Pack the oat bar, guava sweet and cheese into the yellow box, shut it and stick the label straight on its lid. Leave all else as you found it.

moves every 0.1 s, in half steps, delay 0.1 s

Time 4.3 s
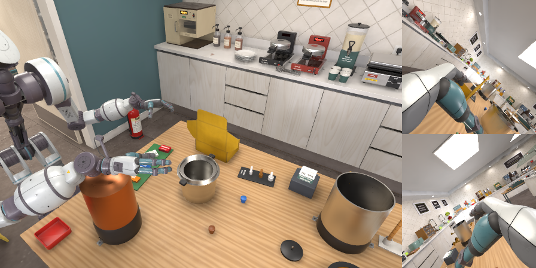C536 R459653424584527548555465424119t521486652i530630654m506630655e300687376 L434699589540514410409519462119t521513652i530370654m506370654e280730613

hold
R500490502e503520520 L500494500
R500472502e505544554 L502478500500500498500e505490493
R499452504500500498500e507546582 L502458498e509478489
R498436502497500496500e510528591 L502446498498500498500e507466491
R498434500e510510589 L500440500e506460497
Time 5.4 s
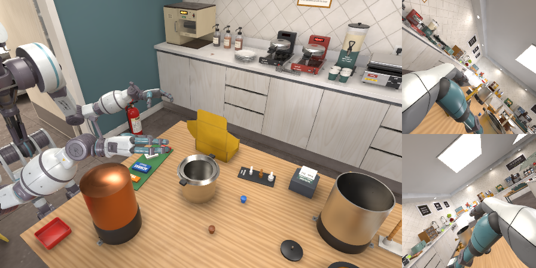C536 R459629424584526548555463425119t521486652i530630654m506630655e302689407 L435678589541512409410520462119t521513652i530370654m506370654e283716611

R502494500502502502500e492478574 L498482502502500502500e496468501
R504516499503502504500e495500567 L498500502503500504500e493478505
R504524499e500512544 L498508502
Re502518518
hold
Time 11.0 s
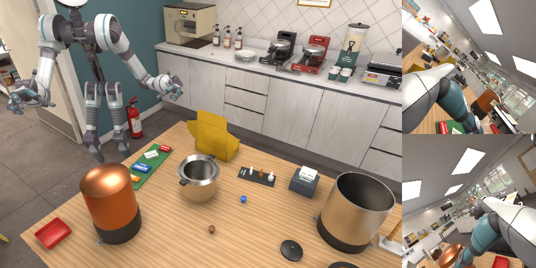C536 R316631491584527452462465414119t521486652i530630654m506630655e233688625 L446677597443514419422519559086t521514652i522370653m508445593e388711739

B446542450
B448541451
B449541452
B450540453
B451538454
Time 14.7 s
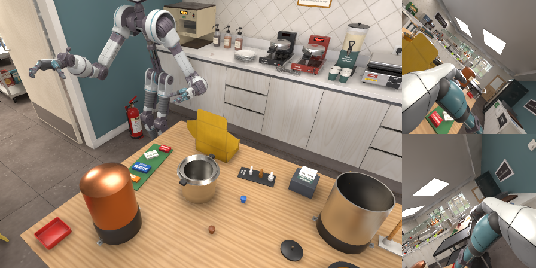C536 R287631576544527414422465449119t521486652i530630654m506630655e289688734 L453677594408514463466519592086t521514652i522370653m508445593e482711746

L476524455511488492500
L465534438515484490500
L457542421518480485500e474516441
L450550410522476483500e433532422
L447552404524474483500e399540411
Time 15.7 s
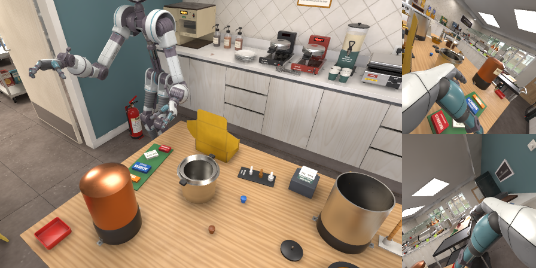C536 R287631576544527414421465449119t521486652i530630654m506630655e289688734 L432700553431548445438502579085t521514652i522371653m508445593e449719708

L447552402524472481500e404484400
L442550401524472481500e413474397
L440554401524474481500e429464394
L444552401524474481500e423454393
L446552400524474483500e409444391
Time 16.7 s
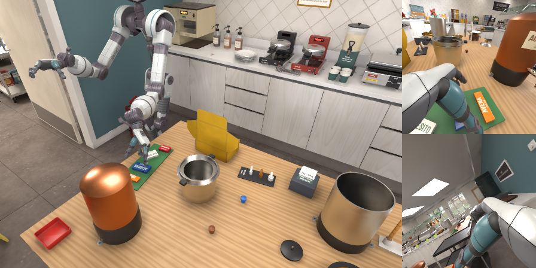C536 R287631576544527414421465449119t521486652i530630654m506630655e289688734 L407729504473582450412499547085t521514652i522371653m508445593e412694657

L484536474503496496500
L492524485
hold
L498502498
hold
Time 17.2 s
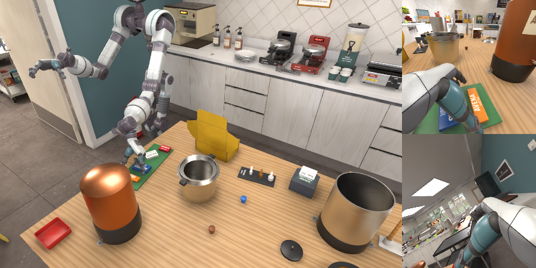C536 R287631576544527414422465449119t521486652i530630654m506630655e289688734 L405736499476584451410500544085t521514652i522371653m508445593e410689652

hold
hold
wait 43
L499504496
L499508492
L496512488
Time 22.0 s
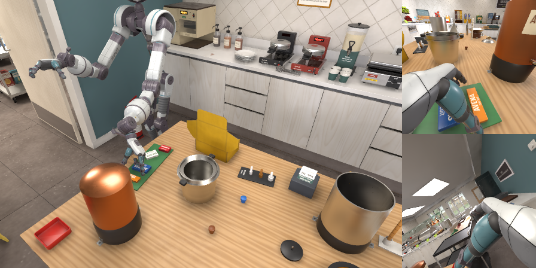C536 R287631576544527414422465449119t521486652i530630654m506630655e289688734 L404737498476584451410500544085t521514652i522371653m508445593e410688651

L496518488
L494524487
L494524485
L494522487
L495520491
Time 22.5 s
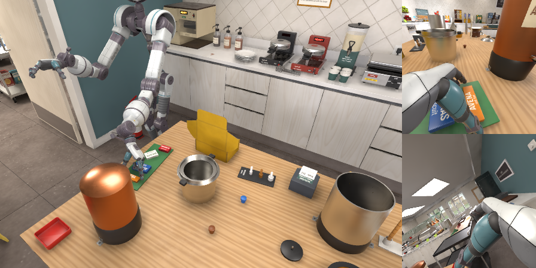C536 R287631576544527414422465449119t521486652i530630654m506630655e289688734 L403743494476584451410500544085t521514652i522371653m508445593e410683646

L497514492
L499508494
L500504498
L498502500
hold
hold
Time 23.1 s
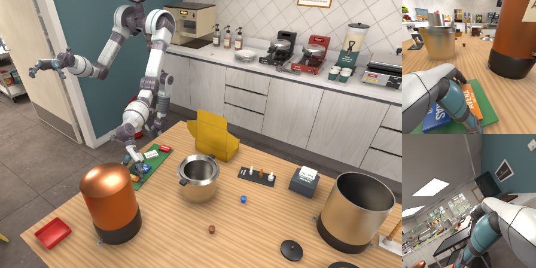C536 R287631576544527414422465449119t521486652i530630654m506630655e289688734 L402745493476584451410500544086t522514652i522370653m508445593e410680645

hold
Lt500497501i500510502
Lt500494501i500512502
Lt500491501
Lt500489501i500508501
Lt499498501i499503501
Lt499497501i499507501m500500499
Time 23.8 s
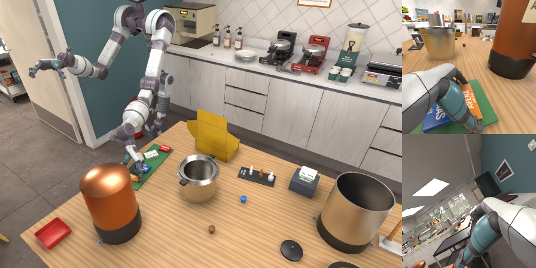C536 R287631576544527414422465449119t521486652i530630654m506630655e289688734 L402744493476584451410501544074t522507653i522379654m508445593e410680645

Lt500493502i500511502m500501496
hold
Lm500500496
Lt499493501m500500496
hold
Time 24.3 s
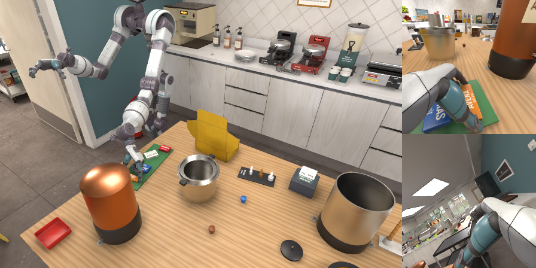C536 R287631576544527414422465449119t521486652i530630654m506630655e289688734 L403744493476584451410501544073t522507654i522381655m508446588e410680645

Lm500500496
hold
L498502500m500500496
L500494502
L503484506m500500496
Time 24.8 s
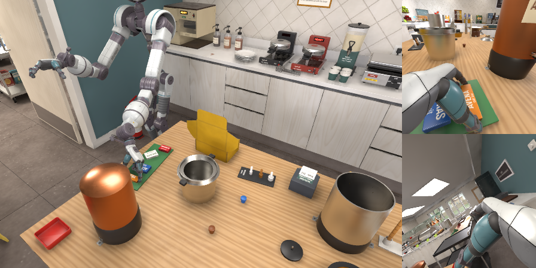C536 R287631576544527414422465449119t521486652i530630654m506630655e289688734 L402744493476584451410501544072t522506653i522381655m508446583e409681645

L510466511
L517452524
L529440538498502500500m500498498
L541436553
L555434565496504501500
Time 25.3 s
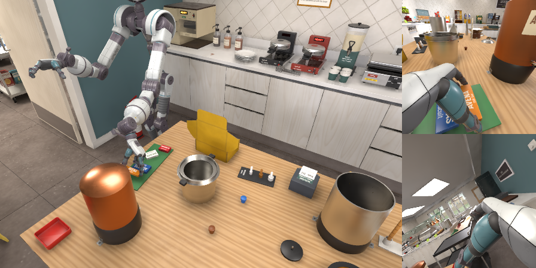C536 R287631576544527414422465449119t521486652i530630654m506630655e289688734 L407733500476583451411501545073t521507653i522382655m508445579e412692656

L562434574494504501500
L564436582496504501500e546560573
L562436583496504501500e547552566
L562436583e545544563
L562440587498502500500e542538561
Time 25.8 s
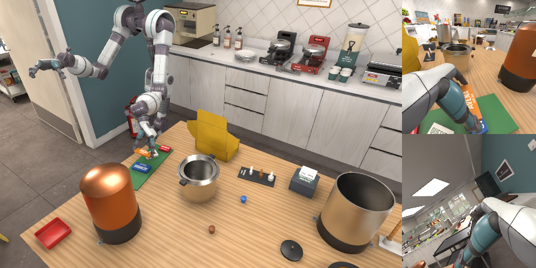C536 R287631576544527414422465449119t521486652i530630654m506630655e289688734 L423715520474581448412502548073t521507653i522382655m508444579e423707674

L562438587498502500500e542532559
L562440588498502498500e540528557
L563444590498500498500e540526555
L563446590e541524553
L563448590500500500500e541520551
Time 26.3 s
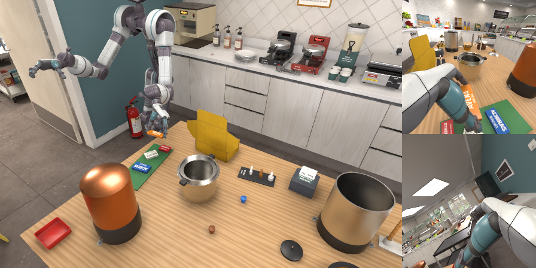C536 R287631576544527414422465449119t521486652i530630654m506630655e289688734 L439700543474580445413505549073t521507653i522382655m508444579e433715689

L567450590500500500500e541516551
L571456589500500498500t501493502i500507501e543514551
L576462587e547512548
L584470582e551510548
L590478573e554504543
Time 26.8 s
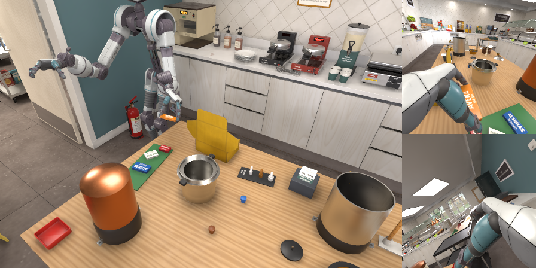C536 R287631576544527414422465449119t521486652i530630654m506630655e289688734 L457688566475579445413506549074t522507654i522382655m508444579e445718702

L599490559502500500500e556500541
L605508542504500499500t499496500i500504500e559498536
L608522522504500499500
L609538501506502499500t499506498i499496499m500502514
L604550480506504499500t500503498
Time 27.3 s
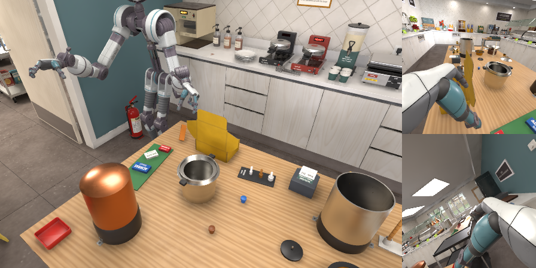C536 R287631576544527414422465449119t521486652i530630654m506630655e289688734 L486690577474581447413505550063t521501654i522389655m508445581e460718710

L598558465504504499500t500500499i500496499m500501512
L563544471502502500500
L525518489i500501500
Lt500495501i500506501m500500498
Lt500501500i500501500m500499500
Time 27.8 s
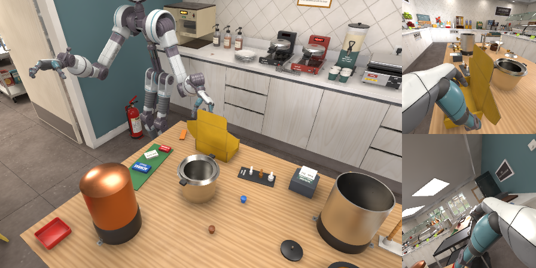C536 R288631576544527414422465449119t521486652i530630654m506630655e289688733 L500698572473582450415504552064t521501653i521386655m508446593e466715710

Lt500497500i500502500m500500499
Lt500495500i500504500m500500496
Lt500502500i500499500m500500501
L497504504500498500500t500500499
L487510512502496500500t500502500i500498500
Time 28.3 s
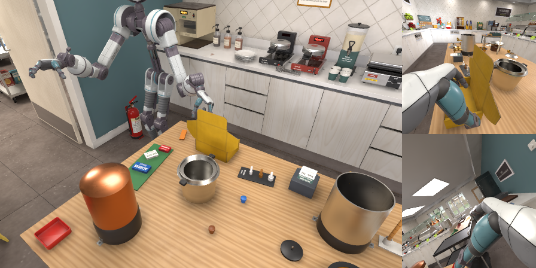C536 R288631576544527414422465449119t521486652i530630654m506630655e289688734 L499698573474582449414504551061t521499654i521388655m508446592e465716710

L477522523504492499500t500497500i500502500
L466532533506488499500t500499500i500499500
L454544545508484499500t500495500i500503500m500500498e455520540
L445552554510480499500t500500499i500500499m500501500e488512562
L441556558512478498500t500498500i500504500m500500501e528502575
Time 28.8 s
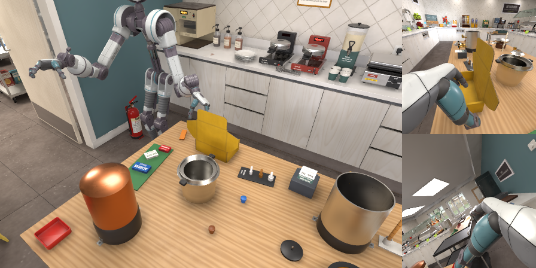C536 R287631576544527414422465449119t521486652i530630654m506630655e289688734 L490708582480585451409502540057t522495653i521390655m508446592e457720719

L442558560512476498500t500495500i500506500m500500501e554492571
L442560560512476498500t500491500i500509500e540494561
L442562560512478498500t500489500i500511500e537490550
L442562552512480500500t500489500i500510500e525492537
L449564543510482501500t500491500i500505500e525492523
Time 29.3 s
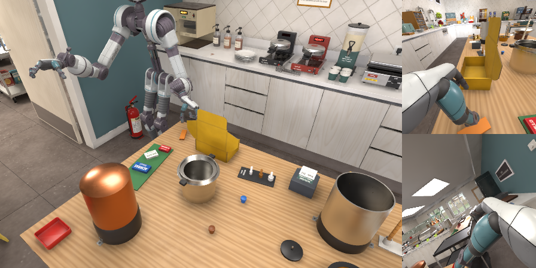C536 R287630576544527414422465449119t521486652i530630654m506630655e289688734 L476722597490589456403501522042t522486653i521401655m508446593e467718735

L461564527508486499500t500497500i500504500e516496512
L475558511506490499500t500498500i500502500e501500504
L486540498t500500499i500503500
L493530493t500495499i501506499m500500497
L497518494t500499500i499500500m501500500
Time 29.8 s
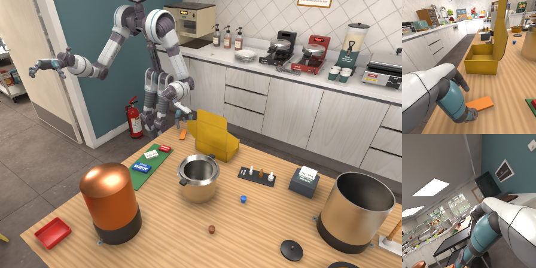C536 R287630576544527414422465449119t521486652i530630654m506630655e289688734 L469736601495591459401500513033t522480653i522406655m508446593e467718737

Li500499500m500500501
hold
Li500499500
hold
L500502500
L500506498
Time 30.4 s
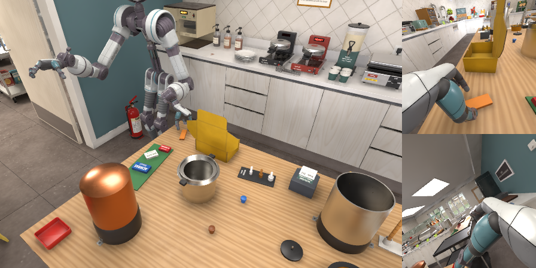C536 R287631576544527414422465449119t521486652i530630654m506630655e289688734 L469737601495591459401500513032t521479653i522406655m508446593e466718736

L497512494
L497516492
L497522490
L499526490
L499526490
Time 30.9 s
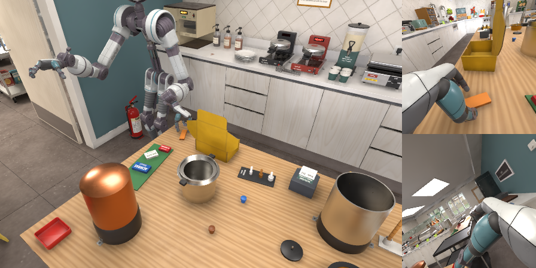C536 R287631576544527414422465449119t521486652i530630654m506630655e289688734 L468741599495591459401500513032t521479653i522406655m508446593e465719736

L499524492e503500496
L497518494e503500496
L499512496
L499508496
hold
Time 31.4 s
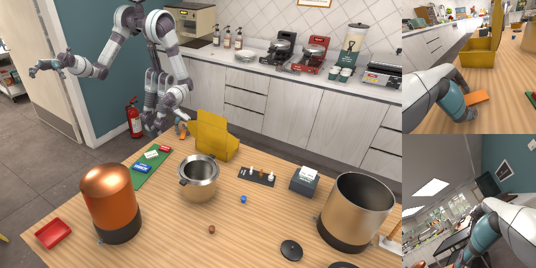C536 R287630576544527414422465449119t521486652i530630654m506630655e289688733 L468745597494591459401499513032t521478653i522406655m508446593e465719735

hold
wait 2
L500504498
L500500498t501499500i500501500
L500498498t500495500i500505500
Lt500492500i501508500
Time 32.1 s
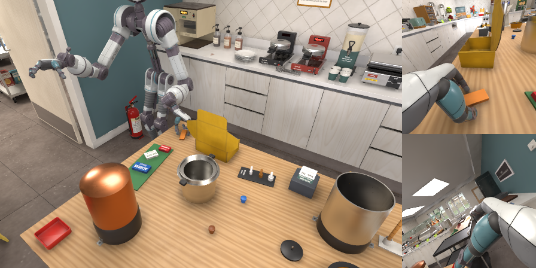C536 R287631576544527414422465449119t521486652i530630654m506630655e289688733 L468745597494591459401499513031t521478653i522406655m508446593e465719735

Lt500489500i501511500
Lt500490500i501511500
Lt500491500i501506500
Lt500501500i500501500
Lt500498499i500504499m500500498
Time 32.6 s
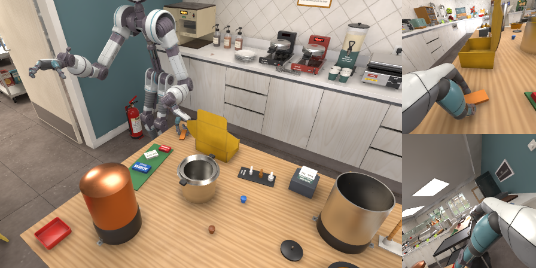C536 R287631576544527414422465449119t521486652i530630654m506630655e289688733 L468745597494591459401500513017t521469653i523416655m508446593e465719735

Lt501496498i501507498m500501496
Li501506498
Lt501492499i501508499m500500496
Li501507499m500500496
Lm500500496
Lm500500496
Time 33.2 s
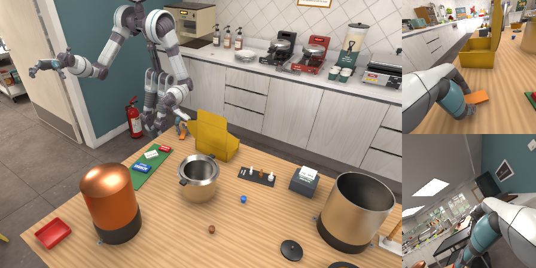C536 R287631576544527414422465449119t521486652i530630654m506630655e289688733 L468745597494591459401500513016t522468653i523418655m509446587e465719735

L500494502
L502484502m500500496
L506472501500502500500
L512460498500506500500m500500496
L527450490500512498500e541484492
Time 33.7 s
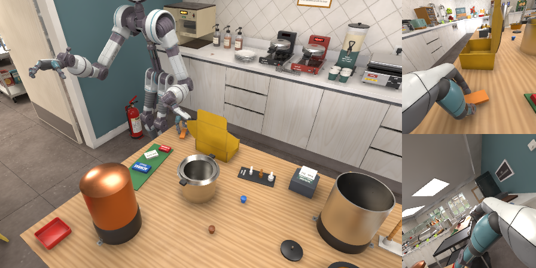C536 R287631576544527414422465449119t521486652i530630654m506630655e289688733 L468741597494591459401500514016t522468653i523418655m509446582e466718734

L544446480500518498500e561476488
L562442467497524496500m500498499e577468484
L575442460499528496500e584462481
L585442456499526496500e586458476
L591442454500522498500e581454471
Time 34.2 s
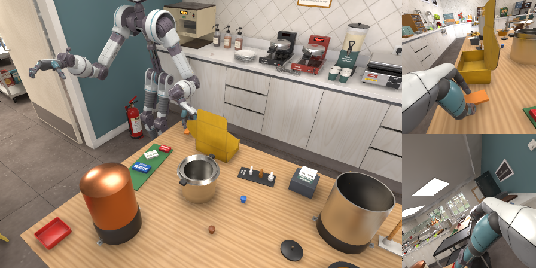C536 R287631576544527414422465449119t521486652i530630654m506630655e289688733 L482726590489591461406503533017t522468653i523418655m509444579e486710729

L593454453502518500500e572454468
L592460447502516500500e563454461
L593474441502514500500e555456456
L592488435502512502500e548458453
L589498429500512502500
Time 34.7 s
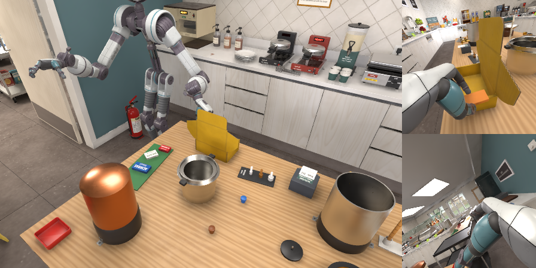C536 R287631576544527414422465449119t521486652i530630654m506630655e289688734 L508716574483592465412502548017t522468653i523418655m509444579e502698718

L585506428500512502500
L576510433498510502500
L563512443499508504500
L545512458498504502500e514478468
L531508472498502500500
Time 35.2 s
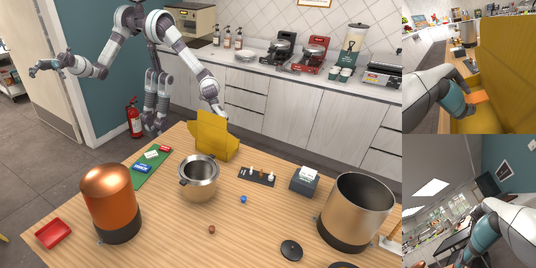C536 R287631576544527414422465449119t521486652i530630654m506630655e289688733 L525718559477592467417499556017t522468653i523418655m509444579e508689705

L515506488
hold
L500500500
hold
L500502500
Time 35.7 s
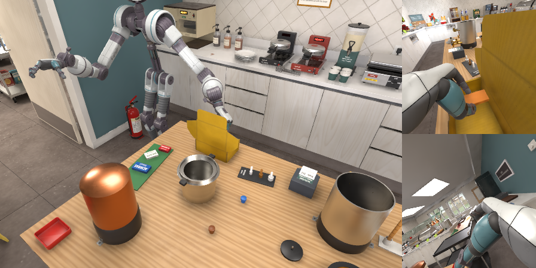C536 R287631576544527414422465449119t521486652i530630654m506630655e289688733 L528718556477591467417500556017t522468653i523418655m509444579e509688704

L498510500
L498520498
L497538496
L497552494
L497566494500502500500
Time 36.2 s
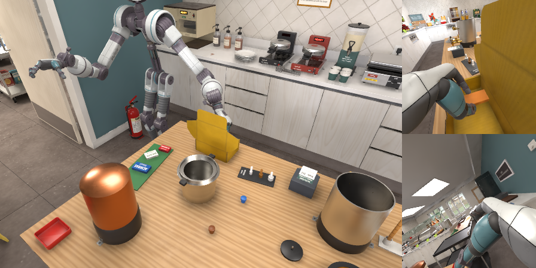C536 R287631576544527414422465449119t521486652i530630654m506630655e289688733 L527726556477591467417500556017t522468653i523418655m509444579e506690704

L497568492
L495566495
L497558496
L498546498e490506499
L498532498
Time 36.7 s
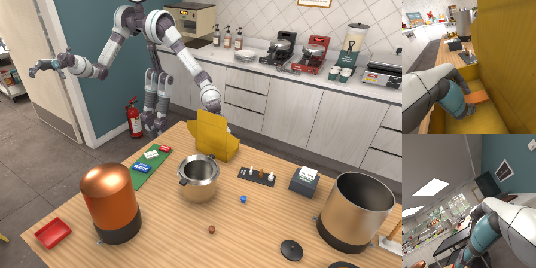C536 R287631576544527414422465449119t521486652i530630654m506630655e289688733 L526741554477591467418500557017t522468653i523418655m509444579e502694703

L500520500
L500514502t501495499i500505499
L500506500t500498500i500502500
Lt500501500i500499500
hold
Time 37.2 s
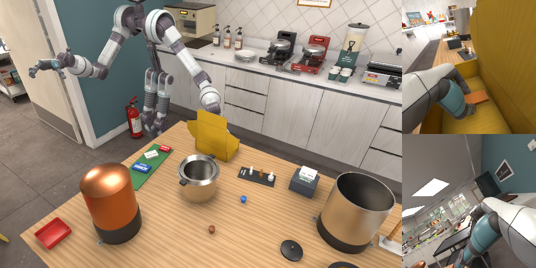C536 R287631576544527414422465449119t521486652i530630654m506630655e289688734 L526744554477591467418500557019t522469653i523416655m509444579e501694703

Lt500501500i500499500
Lt500501500i500499500
Lt500504500i500497500
Lt499507500i499493499m500501504
Lt499508500m500500507
Lt499507500i499497500m500500507
Lt499506500m500500507
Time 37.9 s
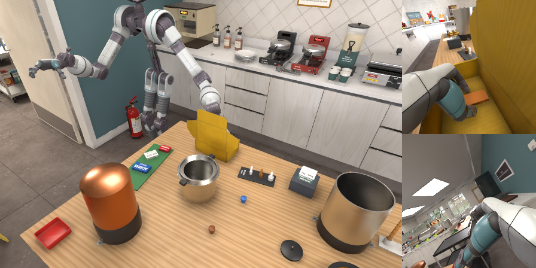C536 R287631576544527414422465449119t521486652i530630654m506630655e289688734 L526744554477591467418500557027t522475653i522409654m509445585e501694702

Lm500501506
hold
Lt499500500m500500504
Lt500498500i500503499
Lt500494500i501506499m500500499
L500496500t500492499i501508499m500501496
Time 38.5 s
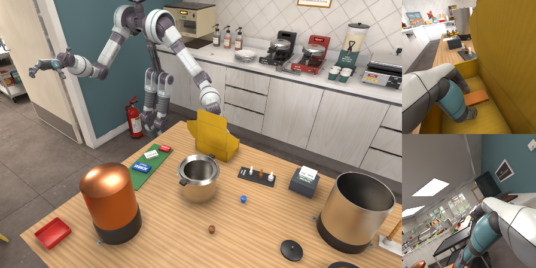C536 R287631576544527414422465449119t521486652i530630654m506630655e289688734 L526744554477591467418500557027t522477653i522412654m509445592e501694703

L502486500
L502468502t500501500i499496500m500500502
L503450504t500503501i499494501m500500503
L503444504i499494501
L503464504m500500502
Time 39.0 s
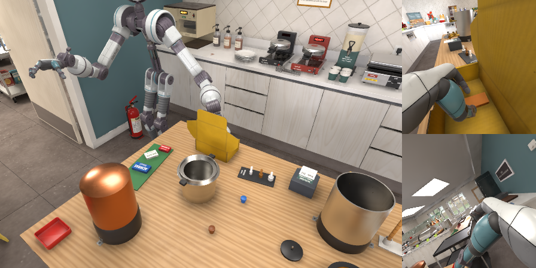C536 R287631576544527414422465449119t521486652i530630654m506630655e289688734 L527737555477591466418500557024t521473653i522412655m509446592e504692703

hold
hold
L500502498
hold
L500496502t500501500i500499500
